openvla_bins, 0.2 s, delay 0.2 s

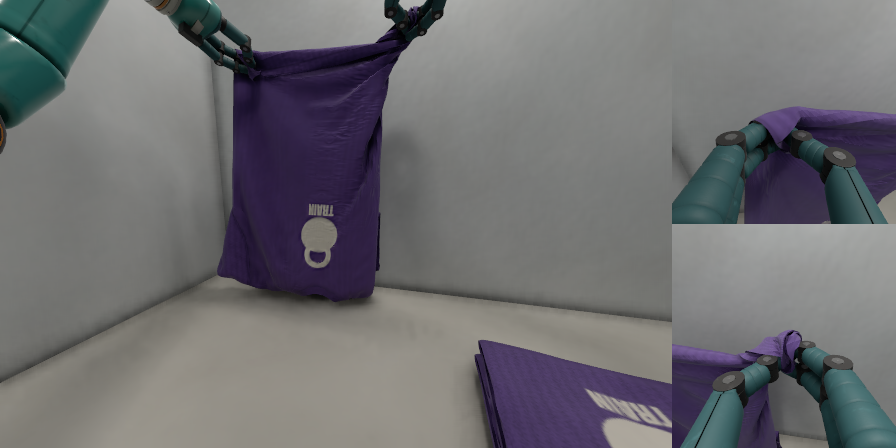R 126 -341 384, 12 -2 99, 99 2 -12, 0, tips 0 -3 145, 12 4 147, -12 2 147. L -190 -346 478, 42 2 91, 90 6 -42, 0, tips 0 5 146, 12 -4 148, -12 -6 147. Base. Head 5 10. Camera 292, 0 -98 -17

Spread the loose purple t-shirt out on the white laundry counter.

125 139 120 122 128 128 0 128 128 128 128 128 128 128 128 128 125 138 120 122 128 130 0 128 128 128 128 128 128 128 128 128 128 128 128 128 128
